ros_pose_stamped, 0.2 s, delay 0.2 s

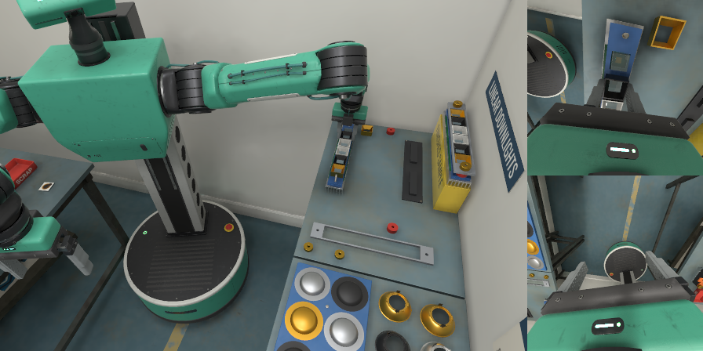R 577 36 1114, 0 0 -100, 0 -100 0, 110. L -46 709 847, 0 1 -100, 35 94 1, 39. Base. Camera 880 430 1633, -69 -2 -72, 3 100 -6
right_pose: {position: {x: 0.5768, y: 0.0361, z: 1.1142}, orientation: {x: -1.000, y: 0.000, z: 0.001, w: 0.000}}
right_gripper: {position: 0.1100}
left_pose: {position: {x: -0.0461, y: 0.7087, z: 0.8472}, orientation: {x: 0.178, y: 0.984, z: 0.004, w: 0.001}}
left_gripper: {position: 0.0390}
base: {forward: 0.0000, left: 0.0000, turn_left: 0.000}

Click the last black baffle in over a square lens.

right_pose: {position: {x: 0.5768, y: 0.0398, z: 1.1146}, orientation: {x: -1.000, y: 0.000, z: 0.001, w: -0.002}}
left_pose: {position: {x: -0.0456, y: 0.7092, z: 0.8447}, orientation: {x: 0.173, y: 0.985, z: 0.001, w: 0.007}}
left_gripper: {position: 0.0500}
